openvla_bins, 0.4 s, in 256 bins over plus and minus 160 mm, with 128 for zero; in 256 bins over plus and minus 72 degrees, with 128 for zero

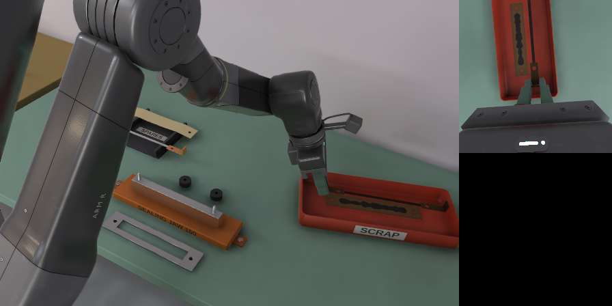R 192 67 854, 34 76 56, -16 63 -76, 15. Camera 666, 6 -77 -64

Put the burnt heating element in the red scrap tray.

134 159 154 127 127 127 0
